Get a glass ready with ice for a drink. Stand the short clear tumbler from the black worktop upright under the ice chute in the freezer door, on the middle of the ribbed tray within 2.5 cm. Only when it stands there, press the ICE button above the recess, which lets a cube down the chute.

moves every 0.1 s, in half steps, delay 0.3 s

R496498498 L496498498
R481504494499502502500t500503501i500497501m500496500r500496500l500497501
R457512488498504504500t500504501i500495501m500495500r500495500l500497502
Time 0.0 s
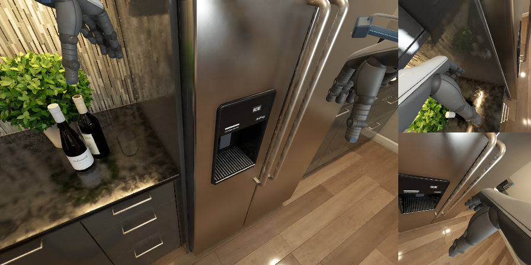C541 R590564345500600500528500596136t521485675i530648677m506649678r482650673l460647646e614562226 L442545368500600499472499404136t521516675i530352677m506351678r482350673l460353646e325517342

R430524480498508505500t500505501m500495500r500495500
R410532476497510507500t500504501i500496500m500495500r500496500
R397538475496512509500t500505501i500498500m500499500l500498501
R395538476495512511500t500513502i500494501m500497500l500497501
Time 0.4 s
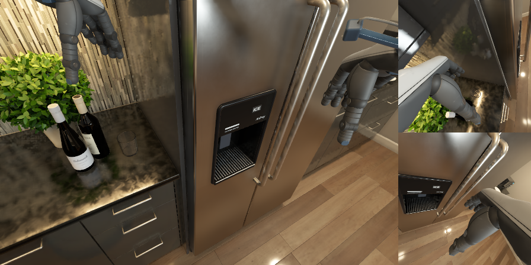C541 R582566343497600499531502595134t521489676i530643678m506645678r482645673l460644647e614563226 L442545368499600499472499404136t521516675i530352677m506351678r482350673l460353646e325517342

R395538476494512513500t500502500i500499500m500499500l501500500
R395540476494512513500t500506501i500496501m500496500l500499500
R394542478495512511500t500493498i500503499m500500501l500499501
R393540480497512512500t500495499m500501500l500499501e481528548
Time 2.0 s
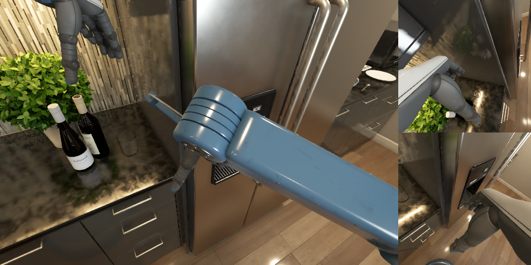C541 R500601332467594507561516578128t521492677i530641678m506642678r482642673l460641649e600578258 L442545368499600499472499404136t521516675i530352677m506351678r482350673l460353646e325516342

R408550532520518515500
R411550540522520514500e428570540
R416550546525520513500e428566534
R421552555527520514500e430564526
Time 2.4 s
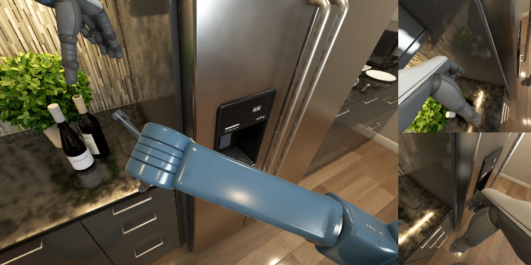C541 R477613339458588523569514571128t521492677i530641678m506642678r482642673l460641649e583594273 L442545368499600499472499404136t521516675i530352677m506351678r482350673l460353646e325516342

R428552560529520513500e426574514
R432550566531520514500e423578506
R435550570532520512500e424572504
R439550574532520512500e425558507
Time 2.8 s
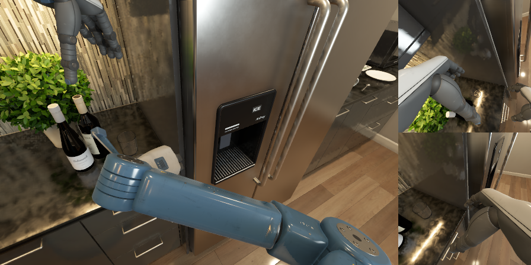C541 R462622350455580541576510564128t521492677i530641678m506642678r482642673l460641649e572604279 L442545368499600499472499404136t521516675i530352677m506351678r482350673l460353646e325516342

R444550578530520511500e427548507
R447550582530518511500e426542509
R453546582528516510500e423542506
R458542580525514507500e417556490
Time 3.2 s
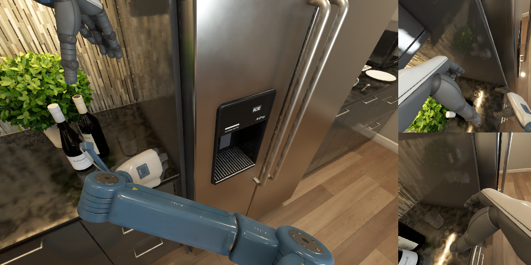C541 R448631366456565562584504555128t521492677i530641678m506642678r482642673l460641649e556618281 L442545368499600499472499404136t521516675i530352677m506351678r482350673l460353646e325516342

R468536569520512504500
R477526553512508503500
R490512533507506503500
R503504514
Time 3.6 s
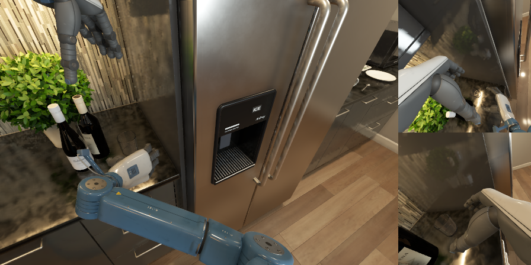C541 R438640384459550577589501547128t521492677i530641678m506642678r482642673l460641649e540627282 L441545368500600499472499404136t521516675i530352677m506351678r482350673l460353646e325516342

hold
R507498499
hold
hold
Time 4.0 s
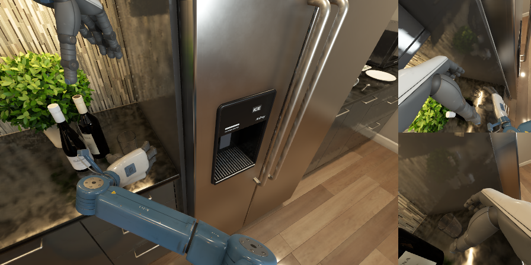C541 R435642390461546580590500544128t521492677i530641678m506642678r482642673l460641649e532630282 L441545368500600499472499404136t521516675i530352677m506351678r482350673l460353646e325516342

hold
R503496497
hold
hold
hold
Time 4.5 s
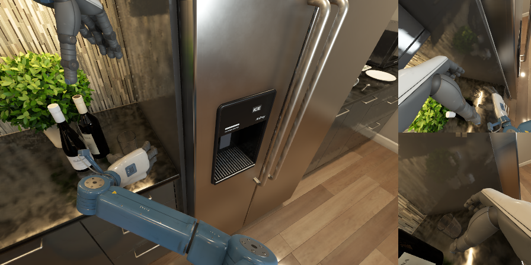C541 R436642390461546580590500543128t521492677i530641678m506642678r482642673l460641649e532630282 L441545368500600499472499404136t521516675i530352677m506351678r482350673l460353646e325516342

hold
R498506514t500502500i500497500m500498500r500498500l500501500
R494516534t500505500i500493500m500494500r500495500l500498501e485492515
R483520560t500508500i500491500m500491500r500491500l500495502e466486527
R472518573t500510500i500490500m500490500r500490500l500494503e452484534
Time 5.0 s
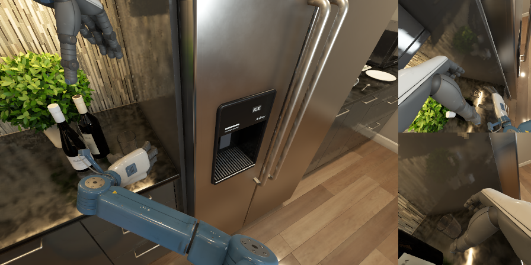C541 R436642390461546580590500543128t521492677i530641678m506642678r482642673l460641649e532630282 L442545368500600499472499404136t521516675i530352677m506351678r482350673l460353646e325516342

R468512573t500511500i500490500m500490500r500489500l500494503e445484535
R470510563t500511500i500489500m500489500r500489500l500494502e448484530
R479504548t500511500i500489500m500489500r500489500l500492502
R485502530t500510500i500489500m500489500r500490500l500491502
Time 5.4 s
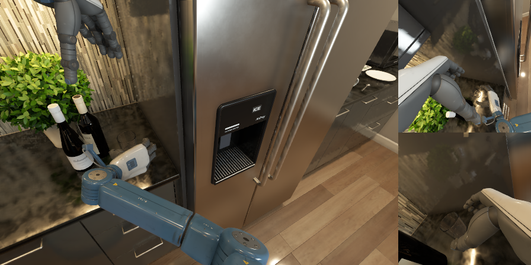C541 R432646401461546580590500544110t522500677i530631678m506633678r482633673l461634652e526628286 L442545368499600499472499404136t521516675i530352677m506351678r482350673l460353646e325516342

R494500513t500510500i500490500m500489500r500490500l500491501
Rt500509500i500495500m500489500r500489500l500490500
Rt500502500i500495500m500495500r500495500l500489500
Rt500498500i501500500m500499500r500495500l500497500
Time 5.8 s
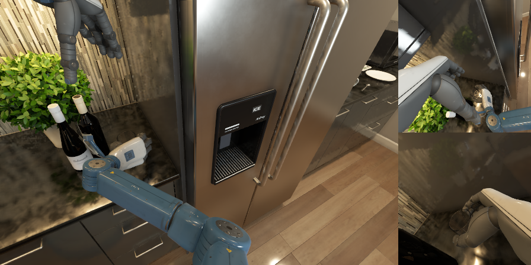C541 R427648413461546580590500544080t522515677i530615678m506617678r482618673l461623655e517626291 L441545368500600499472499404136t521516675i530352677m506351678r482350673l460353646e325516342

Rt500507499i500496500m500498499r500496500l500497500
Rt501519498i500492499m500496499l500497500
Rt501526496i499488498m500494498
Rt501524497m500494499r500496499
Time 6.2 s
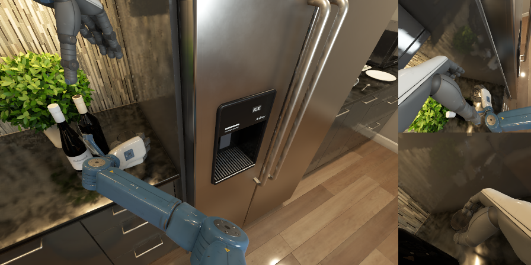C541 R427648413461546580590500543072t522517677i530611678m506611678r482610673l461613655e517626291 L442545368500600499472499404136t521516675i530352677m506351678r482350673l460353646e325516342

Rt501526496i500486498m500490498l500497500
Rt500525496l500496500
Rm500491499
Rt500526496
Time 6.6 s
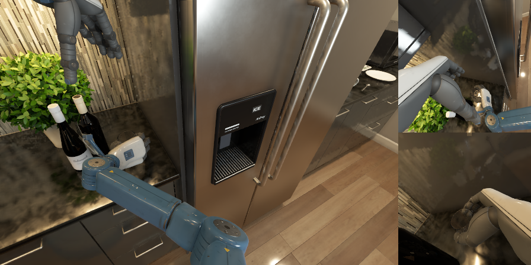C541 R427648413461546580590500543068t522520676i530609678m506611678r482608673l461610655e517626291 L441545368500600499472499404136t521516675i530352677m506351678r482350673l460353646e325516342

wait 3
R502478496
R502460496e503486512
R501450498
R503456497
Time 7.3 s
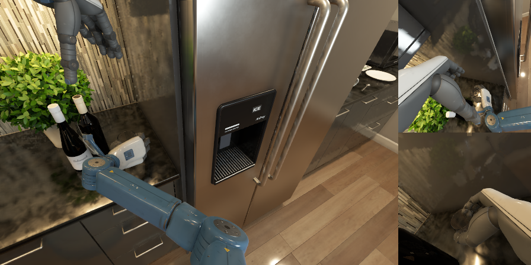C541 R427648413461546580590500543068t522520677i530609678m505610678r482608672l461606655e517626291 L441545368500600499472499404136t521516675i530352677m506351678r482350673l460353646e325516342

R502470496
hold
hold
R501496498
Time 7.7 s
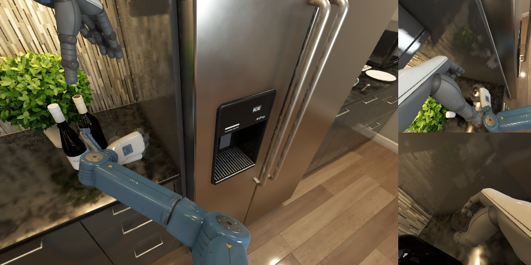C541 R427641413461546580590500543068t522520677i530609678m505610678r482608672l461606655e518624293 L442545368500600499472499404136t521516675i530352677m506351678r482350673l460353646e325516342

hold
hold
R516496472
R531496444500502500500t499526496m501491498e539512480
R550498415500504500500e558520467
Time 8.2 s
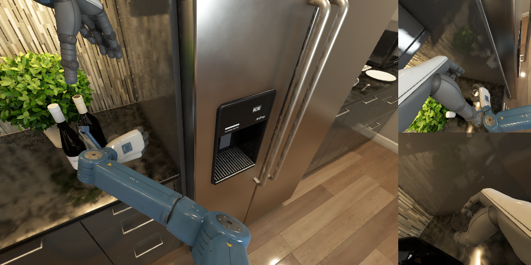C541 R427640413461546580590500543068t522520677i530609678m505610678r482608672l461606655e518623293 L441545368500600499472499404136t521516675i530352677m506351678r482350673l460353646e325516342

R556496402e564522458
R563500396500504500500e568526449
R564500399
R566502400500504500500e556544422
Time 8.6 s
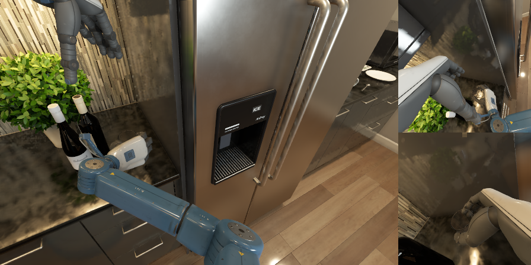C541 R435640398463546581591500542068t521520677i530608678m506610678r482608672l461606655e529627286 L442545368500600499472499404136t521516675i530352677m506351678r482350673l460353646e325516342

R569502401e555544413
R571502402502504501500
R577500405502504501500e557534405
R579502408502504501500
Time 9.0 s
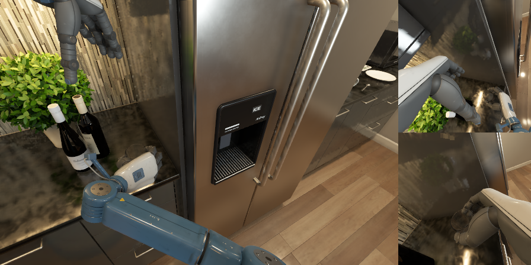C541 R447640381465547581592500540068t521520677i530608678m506610678r482608672l461606655e539632276 L442545368500600499472499404136t521516675i530352677m506351678r482350673l460353646e325516342

R584504412
R592504420t502526496e585484419
R596506426500502500500e592474420
R602506436e596462420
